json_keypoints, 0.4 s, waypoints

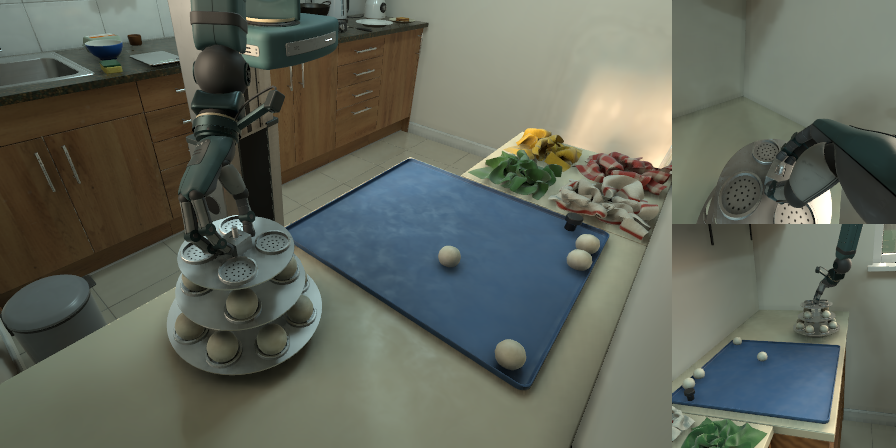R 377 -483 169, 46 -1 -89, -3 -100 0, 30, tips 15 25 125, 21 69 125, 4 70 125. Base. Camera 701 -770 494, -40 70 -59, 85 52 3
{"arm": {"points": [321.5, -482.1, 275.8, 377.5, -458.4, 169.4, 376.1, -508.5, 169.2], "thumb": [15.2, 24.6, 124.5], "index": [21.2, 69.4, 125.2], "middle": [4.5, 70.2, 124.8]}, "base": [0.0, 0.0, 0.000]}

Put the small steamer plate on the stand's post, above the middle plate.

{"arm": {"points": [321.2, -483.1, 276.1, 378.1, -453.8, 170.3, 376.0, -513.1, 169.4], "thumb": [15.1, 19.9, 124.5], "index": [21.2, 73.6, 125.2], "middle": [4.5, 74.0, 125.8]}, "base": [0.0, 0.0, -0.001]}
